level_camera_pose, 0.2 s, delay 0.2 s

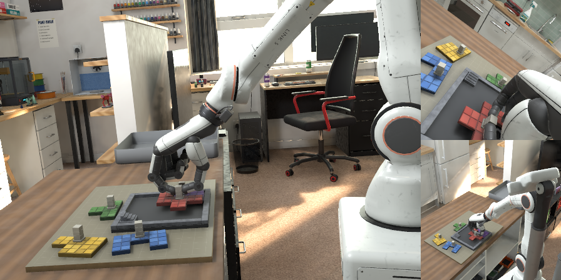R -101 336 976, -6 100 -1, -99 -6 8, 0, tips 23 49 154, 26 80 157, 9 61 97, -13 57 86, -29 54 77. Camera 389, -2 21 98, 100 7 0
R475584494494600499401494508000t500500500i500500500m500500500r500500500l500500500

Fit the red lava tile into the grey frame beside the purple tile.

R475587494t502514494i502486492m500501501l501500500
